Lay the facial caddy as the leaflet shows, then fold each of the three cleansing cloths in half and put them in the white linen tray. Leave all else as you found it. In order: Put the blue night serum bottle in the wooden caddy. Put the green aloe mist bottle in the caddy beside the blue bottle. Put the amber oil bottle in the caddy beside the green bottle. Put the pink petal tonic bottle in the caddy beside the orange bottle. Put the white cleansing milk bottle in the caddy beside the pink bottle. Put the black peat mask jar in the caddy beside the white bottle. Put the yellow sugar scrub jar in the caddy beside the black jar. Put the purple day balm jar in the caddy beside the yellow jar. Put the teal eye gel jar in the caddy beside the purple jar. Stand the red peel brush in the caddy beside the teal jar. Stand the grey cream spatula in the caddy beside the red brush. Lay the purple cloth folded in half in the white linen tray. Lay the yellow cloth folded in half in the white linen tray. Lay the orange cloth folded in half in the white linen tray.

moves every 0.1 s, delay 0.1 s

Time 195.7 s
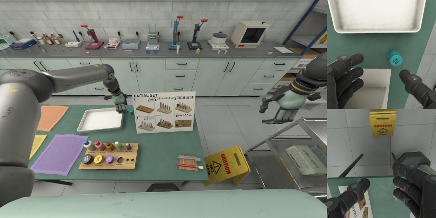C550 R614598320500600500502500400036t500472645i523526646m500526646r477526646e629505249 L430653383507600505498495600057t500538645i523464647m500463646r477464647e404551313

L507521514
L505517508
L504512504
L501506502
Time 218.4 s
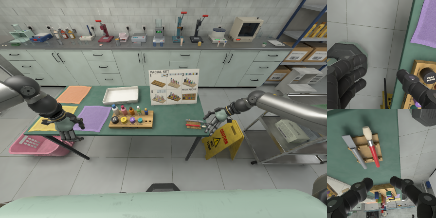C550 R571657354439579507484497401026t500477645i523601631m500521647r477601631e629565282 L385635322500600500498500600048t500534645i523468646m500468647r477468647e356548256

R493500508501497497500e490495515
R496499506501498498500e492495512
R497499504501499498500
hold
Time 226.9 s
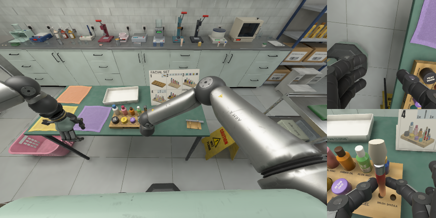C550 R468657366483557580598500521008t500487644i523580645m500512646r477580645e540562319 L385636322501600500498500600048t500534645i523468646m500468647r477468647e357548256

R499506499e500507500
hold
hold
hold
hold
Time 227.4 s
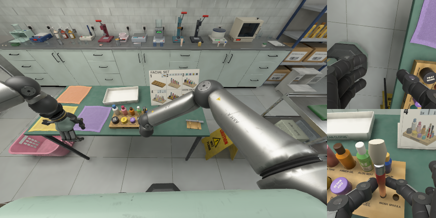C550 R468659366482557580598500522008t500487644i523580645m500512646r477580645e540564319 L385636322501600500498500600048t500534645i523468646m500468647r477468647e357548257

hold
R502499499
hold
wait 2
R501503498
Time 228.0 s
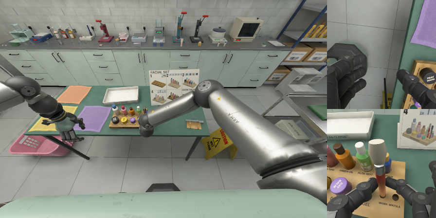C550 R468659366482557580598500522008t500487644i523580645m500512646r477580645e540564319 L385636322501600500498500600048t500534645i523468646m500468647r477468647e357548256

R500506498501500500500
R500505499
R501503500e502506500
R501502499500500500500e505508500
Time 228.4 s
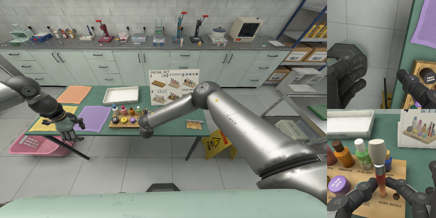C550 R468661366482556581598499522008t500487644i523580645m500512646r477580645e539566319 L385636322501600500498500600048t500534645i523468646m500468647r477468647e357548257

R502502499e502508498
R501504499e499505499
R501505499
hold
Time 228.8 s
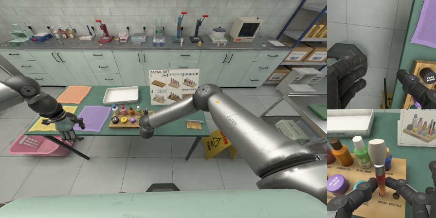C550 R468663366483556581598499521008t500487644i523580645m500512646r477580645e540568319 L385635322501600500498500600048t500534645i523468646m500468647r477468647e356548256

hold
hold
R501501499
R501504499
R501505499
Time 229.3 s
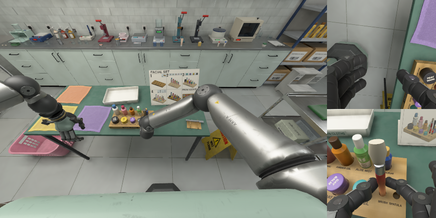C550 R468663366483556581598499522008t500487644i523580645m500512646r477580645e540568318 L385635322501600500498500600048t500534645i523468646m500468647r477468647e357548256

R501504498
R501504498
R501504499t500507497i500499500m500489495r500499500e501506499
Rt500502499m500496499e503506499
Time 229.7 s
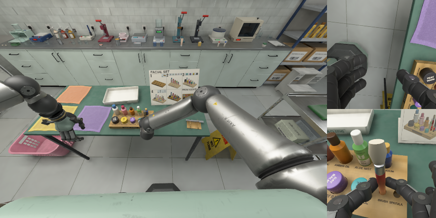C550 R468666366483556581598499522008t500487644i523580645m500512646r477580645e539571318 L385635322501600500498500600048t500534645i523468646m500468647r477468647e357548256

Rt500499500i500501500m500501500r500501500
Ri500501500r500501500
Rt500499500m500501500
Rt500499500
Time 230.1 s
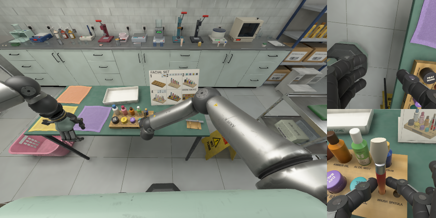C550 R468667366483556581598499522011t500485645i523580645m500514647r477580645e540571318 L385636322501600500498500600048t500534645i523468646m500468647r477468647e357548257

Rt500497500m500503500
Rt500492500i500507496m500507500r500507496
R501499499t500493500i500513492r500513492
Rt500495500i500517489r500517489
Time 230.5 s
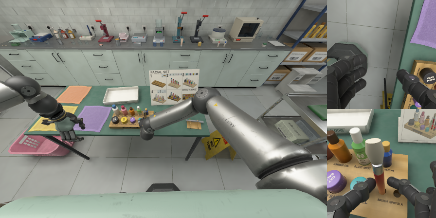C550 R468667366483557581598499522019t500481645i523583643m500518647r477583643e540571318 L385636322501600500498500600048t500534645i523468646m500468647r477468647e357548256

Ri500513491r500513491
Ri500510492r500510492
Ri500506495r500506495
hold
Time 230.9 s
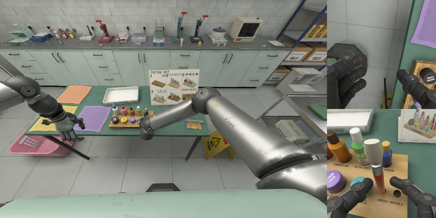C550 R468667366483556581598499522026t500477645i523600631m500521647r477600631e540571318 L385636322501600500498500600048t500534645i523468646m500468647r477468647e357548256

Ri500502498r500502498
Ri500501499r500501499
Ri500501499r500501499
hold
